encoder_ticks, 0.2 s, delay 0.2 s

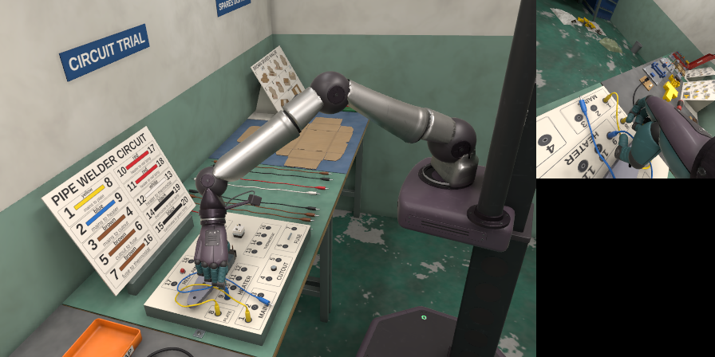R joints -34 64 14 57 29 57 -95, 455 500 877, 0 0 -100, -50 87 1, 12, tips 18 28 107, 17 66 108, 6 44 78, -10 41 65, -21 39 60. Torso joints 683. Base. Camera -59 1083 1591, 46 -73 -50, -86 -50 -7
1656,2771,2212,2693,2377,2692,965,12,18,28,107,17,66,108,6,44,78,-10,41,65,-21,39,60,683,0,0,2048

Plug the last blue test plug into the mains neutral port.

1644,2736,2190,2687,2391,2728,984,12,17,28,106,17,66,108,6,43,74,-10,40,66,-21,40,60,684,0,0,2048
